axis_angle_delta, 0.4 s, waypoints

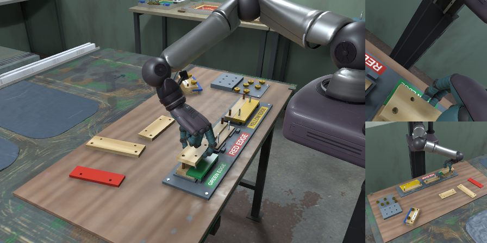R 361 187 76, 0 0 -100, -98 -20 0, 51, tips 16 14 125, 23 79 125, 6 79 125, -10 43 56, -22 42 51. Base. Camera -96 808 602, 55 -67 -50, -77 -64 1

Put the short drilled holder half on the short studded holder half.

position: 0.0 0.0 -0.5; rotation: -0.27 0.69 0.67 0.8; gripper: 3.6; thumb: 0.1 2.1 -0.3; index: -0.1 -1.1 -0.1; middle: 0.1 -1.0 -0.2; ring: 0.0 -0.1 0.0; little: 0.0 0.0 0.0
base: 0.0 0.0 0.0
